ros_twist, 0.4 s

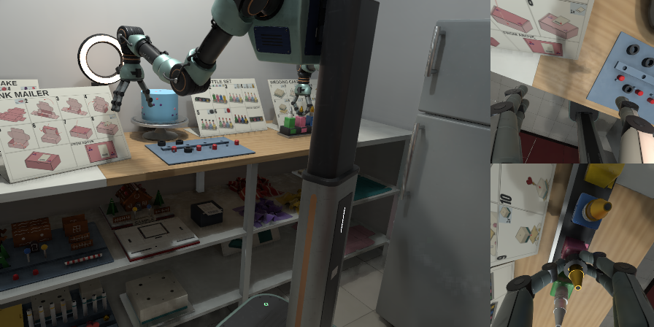R 393 -706 123, -3 2 -100, -100 -2 3, 22, tips 0 -18 144, 12 19 146, -12 24 146. L 589 195 220, 0 0 -100, 0 -100 0, 126, tips 0 75 145, 12 -74 147, -12 -74 147. Base. Camera -520 997 466, 56 -76 -32, -79 -61 6

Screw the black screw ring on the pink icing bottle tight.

right_twist: {linear: {x: -0.001, y: 0.000, z: 0.002}, angular: {x: 0.00, y: 0.00, z: 0.00}}
right_gripper: {position: 0.034}
right_thumb: {thumb_x: 0.000, thumb_y: -0.078, thumb_z: 0.030}
right_index: {index_x: 0.000, index_y: 0.067, index_z: 0.020}
right_middle: {middle_x: 0.000, middle_y: 0.069, middle_z: 0.018}
left_twist: {linear: {x: 0.000, y: 0.000, z: 0.000}, angular: {x: 0.00, y: 0.00, z: 0.00}}
left_gripper: {position: 0.126}
left_thumb: {thumb_x: 0.000, thumb_y: 0.000, thumb_z: 0.000}
left_index: {index_x: 0.000, index_y: 0.000, index_z: 0.000}
left_middle: {middle_x: 0.000, middle_y: 0.000, middle_z: 0.000}
cmd_vel: {linear: {x: 0.000, y: 0.000}, angular: {z: 0.000}}
